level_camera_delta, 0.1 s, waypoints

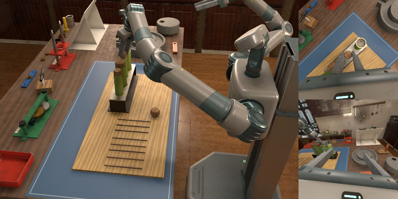R 273 640 1687, -95 31 0, 8 25 97, 128. L -134 762 1371, -27 93 24, 68 1 74, 30. Base. Camera 996, 0 61 79, 100 0 0

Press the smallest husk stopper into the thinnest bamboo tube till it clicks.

R500500500500500500500 L500515500502500501490 B500501500
